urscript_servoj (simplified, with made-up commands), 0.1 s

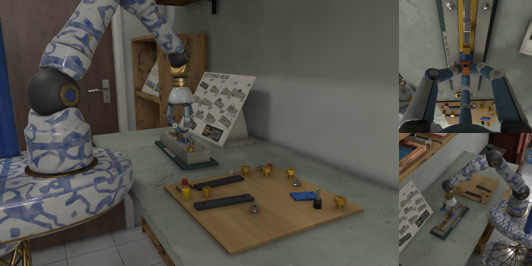R joints -35 32 -5 100 0 49 63, 467 233 94, 1 -5 -100, 84 -54 3, 13, tips 0 -15 146, 14 8 146, -10 6 145. Torso joints 588. Base. Camera 39 -784 351, 42 87 -24, 90 -44 -1
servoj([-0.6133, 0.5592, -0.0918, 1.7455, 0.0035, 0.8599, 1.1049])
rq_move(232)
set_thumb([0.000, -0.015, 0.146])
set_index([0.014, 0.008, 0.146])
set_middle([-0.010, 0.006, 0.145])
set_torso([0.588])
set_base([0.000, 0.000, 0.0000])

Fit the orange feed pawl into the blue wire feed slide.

servoj([-0.5795, 0.5578, -0.0738, 1.7581, 0.0371, 0.8379, 1.0726])
rq_move(255)
set_thumb([0.000, -0.004, 0.141])
set_index([0.004, -0.004, 0.139])
set_middle([-0.004, 0.002, 0.142])
